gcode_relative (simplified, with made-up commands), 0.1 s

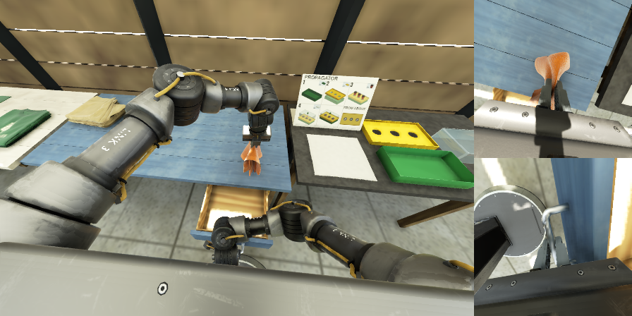R 227 44 708, 18 -1 -98, 98 -3 18, 12. L 622 -29 978, 26 1 -97, 6 -100 0, 8. Base. Head 5 52. Camera 126 6 1511, 61 5 -79, 9 -100 0

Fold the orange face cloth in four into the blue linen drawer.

T1 G91 G1 X0.0 Y0.0 Z0.0 A0.0 B0.0 C0.0 S0.0
T2 G91 G1 X-3.6 Y0.1 Z0.1 A-0.2 B0.0 C0.0 S3.9
